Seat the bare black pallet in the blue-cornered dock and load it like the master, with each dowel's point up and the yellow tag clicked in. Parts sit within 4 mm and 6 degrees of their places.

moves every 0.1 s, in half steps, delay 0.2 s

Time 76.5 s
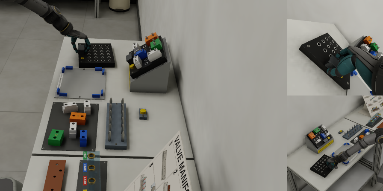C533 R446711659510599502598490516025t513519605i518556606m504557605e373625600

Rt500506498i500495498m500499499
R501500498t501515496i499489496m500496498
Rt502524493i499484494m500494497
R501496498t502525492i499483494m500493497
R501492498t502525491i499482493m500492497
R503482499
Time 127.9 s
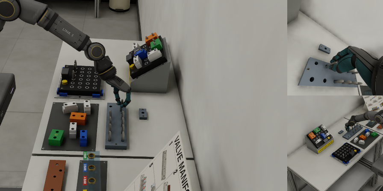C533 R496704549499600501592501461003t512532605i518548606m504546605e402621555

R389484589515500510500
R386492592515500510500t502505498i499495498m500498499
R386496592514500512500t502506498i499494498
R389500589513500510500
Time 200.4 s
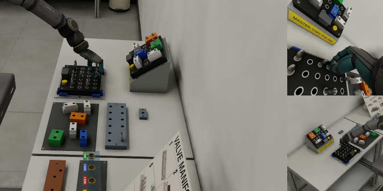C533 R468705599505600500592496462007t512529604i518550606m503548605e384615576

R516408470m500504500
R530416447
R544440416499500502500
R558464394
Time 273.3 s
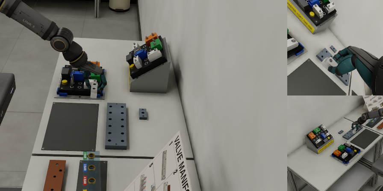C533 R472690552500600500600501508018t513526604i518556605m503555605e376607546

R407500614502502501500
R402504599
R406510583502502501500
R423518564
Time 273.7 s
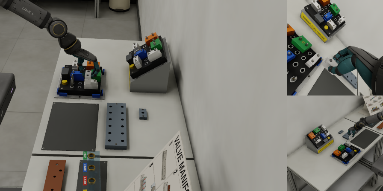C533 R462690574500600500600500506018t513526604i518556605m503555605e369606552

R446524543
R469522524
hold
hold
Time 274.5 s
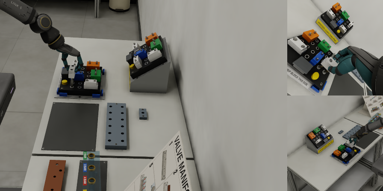C533 R446694586500600500600500505018t513526604i518556605m503555605e360605555

hold
hold
R503500497
Rt500512496i499491497
R503500497500502500500
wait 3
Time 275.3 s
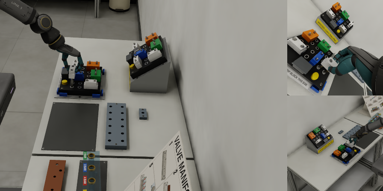C533 R447694586500600500600500505018t513525604i517555605m503555605e360605555

hold
R498506499500498500500
R498512499500496500500
R498524499
R498534499
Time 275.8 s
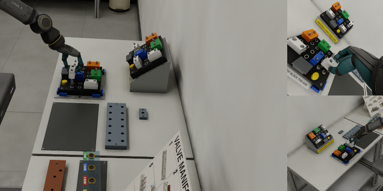C533 R447695586500600500600500505018t513525604i517555605m503555605e360605555

R501544498
R501550498
R500544500
R499534502
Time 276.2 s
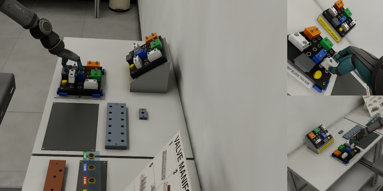C533 R446700586500600500600500506018t512525604i517555605m503555605e363605555

R500520500t502512497i500492498
hold
R501504498
hold
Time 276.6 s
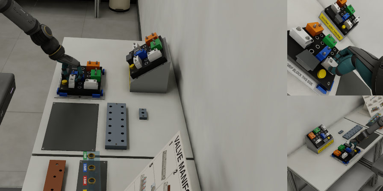C533 R446705586500600500600500506018t513525604i517555605m503555605e369606554

hold
hold
Rt501510498i500494499m500496499
Rt500503499i500498499m500499499
Rt500499500i500501500m500501500
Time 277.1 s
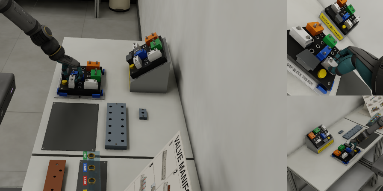C533 R446706586500600500600500506020t513524605i518556605m503556605e369606554

Rt500499500i500501500m500502500
Rt500498500i500502500m500502500
Rt500498500i500503500m500503500
Rt500493500i500506500m500505500
Rt500488500i500511500m500510500
Rt500484500i500516500m500515500
Rt500482500i500518500m500518500
Rt500486500i500514500m501514500
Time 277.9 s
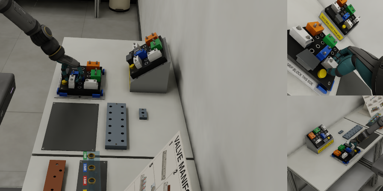C533 R446706586500600500600500506032t513517605i518562605m503562605e370606554

Ri500507500
hold
hold
R501498498t500499500m500501500
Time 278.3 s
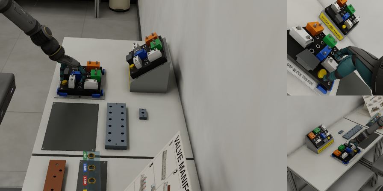C533 R446706586500600500600500506068t513500605i518581605m504579605e370606554

R501496498
R501492498
R503482499
R503468499
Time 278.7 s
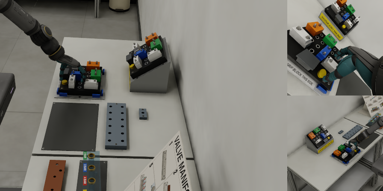C533 R446705586500600500600500506070t513498605i518581605m504580605e369606554

R503438497
R503408497
R503380499500500500500
R501368503
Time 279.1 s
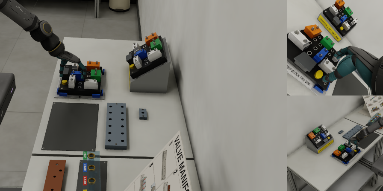C533 R447700586500600500600500506071t513498605i518581605m504581605e365605555

R499378504
R499402502
R503442499
R505476498
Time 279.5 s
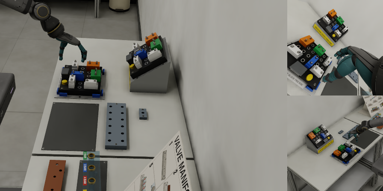C533 R447680586500600500600500506071t513498605i518581605m504581605e353606555

R508496497
hold
R503502499
hold
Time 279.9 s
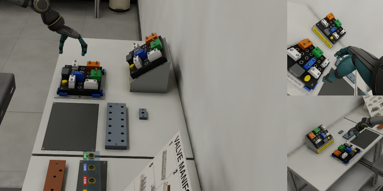C533 R447675586500600500600500506071t513498605i518581605m504581605e351606555

hold
R501500498
hold
hold
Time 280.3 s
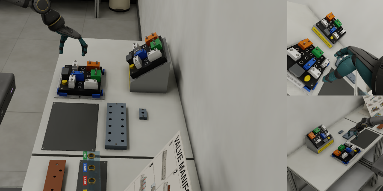C533 R447676586500600500600500506071t513498605i518581605m504581605e351606555

hold
hold
hold
hold
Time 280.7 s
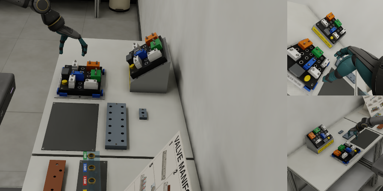C533 R447676586500600500600500506071t513498605i518581605m504581605e351606555

done
